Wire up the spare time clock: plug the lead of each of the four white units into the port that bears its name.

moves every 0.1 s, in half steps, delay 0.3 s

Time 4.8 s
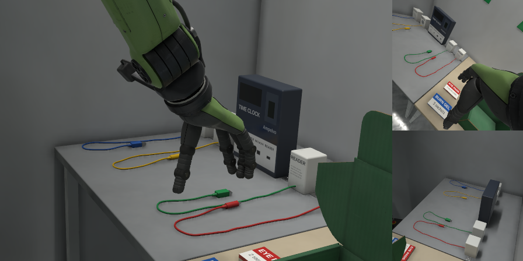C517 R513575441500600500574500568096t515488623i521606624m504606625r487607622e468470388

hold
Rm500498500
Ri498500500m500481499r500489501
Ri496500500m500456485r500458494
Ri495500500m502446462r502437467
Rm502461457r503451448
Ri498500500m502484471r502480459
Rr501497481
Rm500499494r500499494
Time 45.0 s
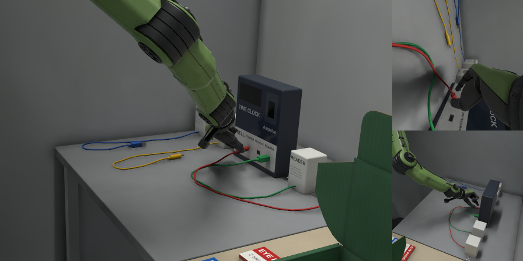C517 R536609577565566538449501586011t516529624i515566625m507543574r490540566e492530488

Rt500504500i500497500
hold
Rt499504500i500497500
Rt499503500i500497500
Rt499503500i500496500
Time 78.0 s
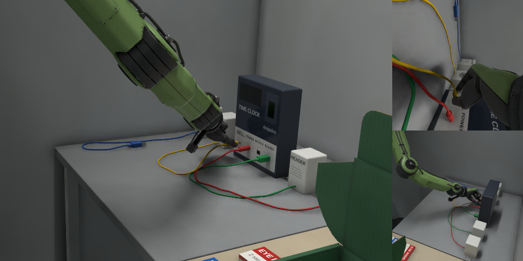C517 R532608589571559539453497588002t513533624i516556626m507545563r490543556e485539493

R507500505500500498500t502519494
R508500503
R508500501
hold
hold
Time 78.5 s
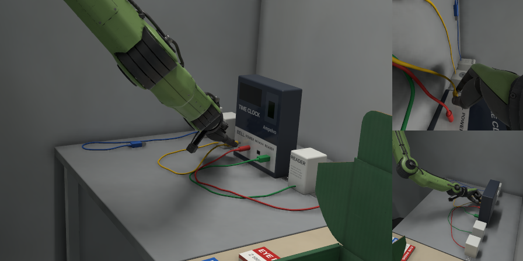C517 R533608589571558539453498588002t514533624i516555626m507545563r490543556e485540494

R504500502
R504500502
R502500498
R501500494t501515495i502487495
Rt501505499i501496499
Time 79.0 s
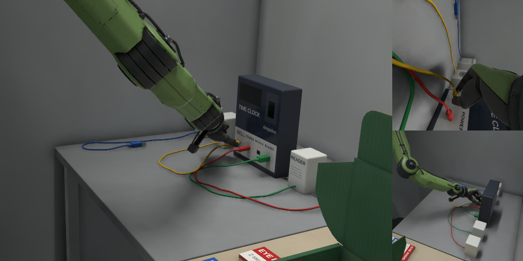C517 R533608589572558539453498588002t513533625i516555626m507546563r490543556e485540494

Rt501499500i500501500
Rt501497500i500501500
Rt501496500i500502499
Rt500496500i499503499
Rt501497500i499509499m500498504r500498504
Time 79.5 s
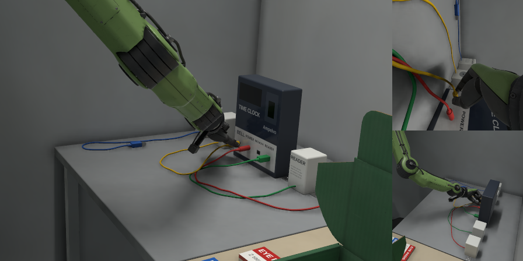C517 R533608588571558539453498588004t513532625i516557626m507546563r490543556e486539494

Rt501499500m500497505r500499505
R498498500t501501500i499504500m500499505r500499505
Rt501501500m500500503r500499506
Rm500500502
Ri500499500m500500502
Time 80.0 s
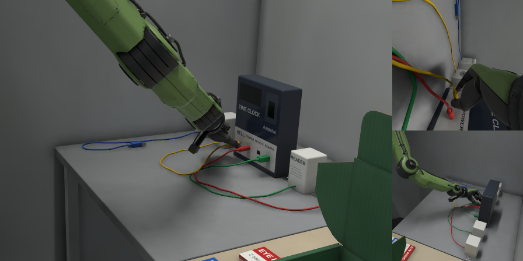C517 R534608588571558539453498588011t514528625i515565625m507543566r490541559e486539494

Rm500500502r500500501
R500500500500500500500m500500502r500500501
Rm500500502
R498500500m499500502
R496500496m499500502
R493500493498500502500m500500502
R495500494
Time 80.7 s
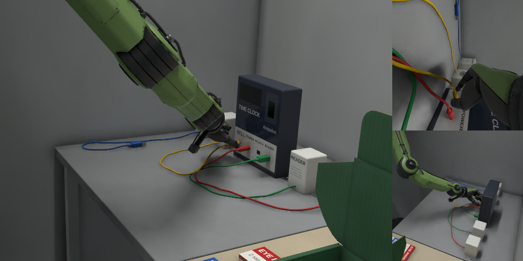C517 R534608588571558539453498588011t515528625i515565625m507543571r490540566e486539493

Rm500501502
hold
Rt500506500i500496500
hold
Rt500506500i500496500
Rt500505500i500496500
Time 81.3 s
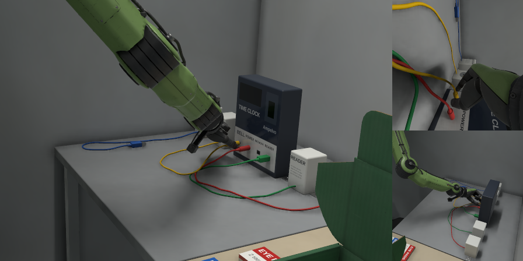C517 R533608587571559539453498588010t515529625i515565625m506543574r490540566e486539492

Rt500505499i500496500
Rt500502499i500499500
Rt501515495i502486495m500500498r500500499
Rt503528487i505473487m500500497r500500497
Rt505537480i507464479m500500497
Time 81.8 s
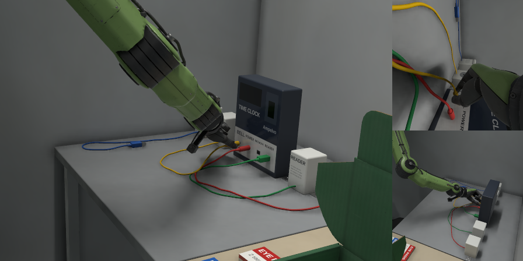C517 R533608587571559539453498588001t515535625i515561626m506544575r490540566e486539492

Ri507465480m500500497r500500497
Rm500500497r500500497
R500500502t506535481m500500497r500500497
R502500504502500498500m500500497r500500497
R507498505
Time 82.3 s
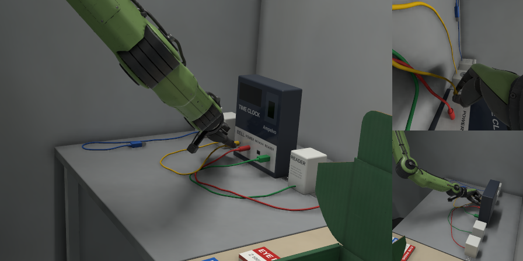C517 R533609587571559539453498588000t514538624i516559625m506544571r490540562e486539492

R511498507m500500497r500501497
R513500507502502498500
R515500507m500500497
R519500506m500500497r500501499
R519500508
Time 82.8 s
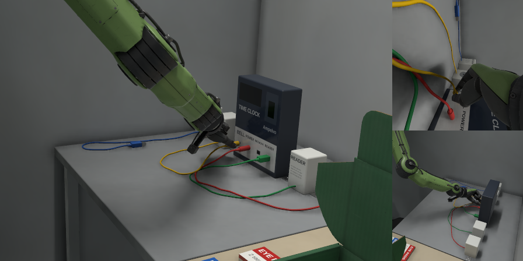C517 R533608588571558539453498588000t516538624i516559625m506544567r490541558e485539493

R519500506500502498500
Rm500501500r500501499
hold
hold
R519500506t502538478i507462477
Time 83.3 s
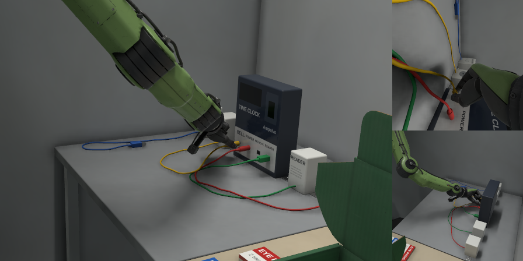C517 R533608588572558539454497589000t519538624i517559625m507544563r490542556e485540495

R521498506t503539477i508461476
R525498505
R527498507
hold
R523500506500502498500
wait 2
